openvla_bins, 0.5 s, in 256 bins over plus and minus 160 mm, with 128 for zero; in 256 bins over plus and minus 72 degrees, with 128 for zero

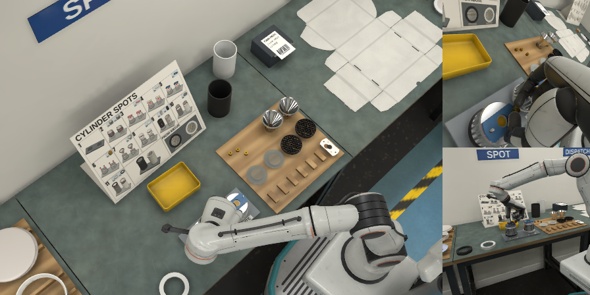R -27 241 1536, -4 45 89, 37 -82 43, 2, tips 25 50 155, 26 83 156, 9 63 91, -14 61 82, -31 58 74. Base. Camera 1566, 4 -45 -89

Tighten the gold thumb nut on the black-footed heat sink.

128 128 128 128 128 128 13 128 126 128 127 131 128 128 127 133 128 127 131 128 127 131 128 128 128
